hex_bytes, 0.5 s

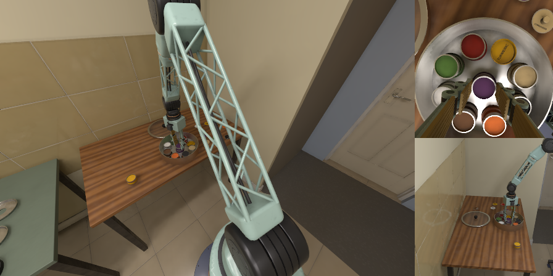R -211 709 746, 0 100 0, 84 0 -54, 55. Base. Camera 769, 0 65 76, 100 0 0

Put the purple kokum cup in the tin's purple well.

7FC80181B800800800A12800800800
